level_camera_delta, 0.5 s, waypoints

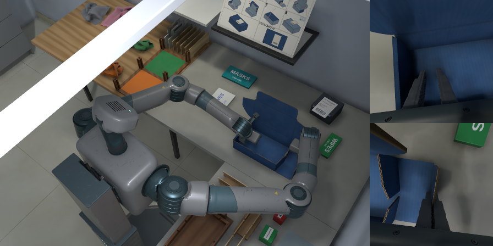R 408 1579 856, 0 100 0, 79 0 -61, 2. L 201 1580 1020, 25 91 32, 80 0 -61, 24. Base. Camera 1598, -7 81 58, 100 8 0

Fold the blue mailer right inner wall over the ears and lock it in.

R485451512499500499498 L500508501500500500499 B500500500
